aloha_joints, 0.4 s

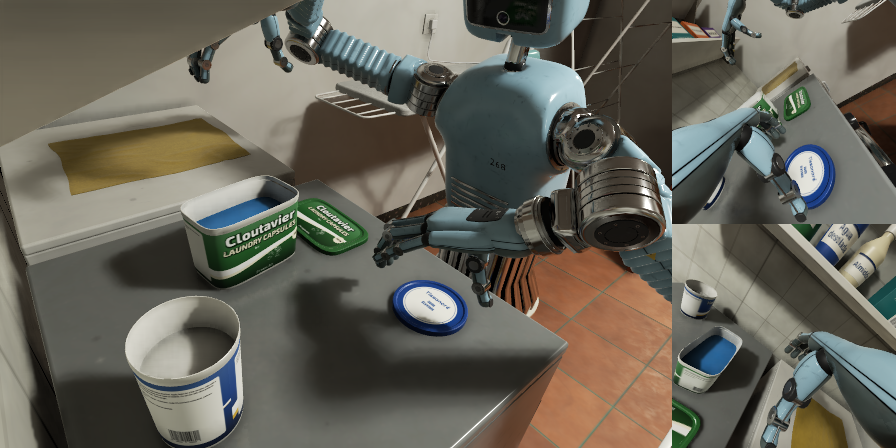R joints 95 84 -28 113 80 -97 49, 552 -230 258, 0 0 -100, 100 0 0, 108, tips 16 9 119, 25 170 118, 7 170 118, -12 171 113, -28 167 91. L joints 44 67 2 110 109 -85 -32, 491 180 64, 0 0 -100, -26 97 0, 108, tips 16 -18 125, 25 -160 125, 7 -161 125, -11 -162 119, -28 -160 99. Torso joints 222. Camera 891 444 434, -53 -65 -54, -79 61 4
[0.775, 1.167, 0.034, 1.921, 1.901, -1.482, -0.550, 1.00, 0.016, -0.018, 0.125, 0.025, -0.160, 0.125, 0.007, -0.161, 0.125, -0.011, -0.162, 0.119, -0.028, -0.160, 0.099, 1.652, 1.470, -0.496, 1.975, 1.401, -1.700, 0.861, 1.00, 0.016, 0.009, 0.119, 0.025, 0.170, 0.118, 0.007, 0.170, 0.118, -0.012, 0.171, 0.113, -0.028, 0.167, 0.091, 0.222]

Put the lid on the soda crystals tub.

[0.742, 1.157, 0.036, 1.933, 1.884, -1.467, -0.564, 1.00, 0.016, -0.017, 0.125, 0.025, -0.160, 0.125, 0.007, -0.161, 0.124, -0.011, -0.161, 0.119, -0.028, -0.160, 0.099, 1.652, 1.470, -0.496, 1.974, 1.401, -1.700, 0.861, 1.00, 0.016, 0.009, 0.119, 0.025, 0.170, 0.118, 0.007, 0.170, 0.118, -0.011, 0.171, 0.113, -0.029, 0.167, 0.090, 0.222]
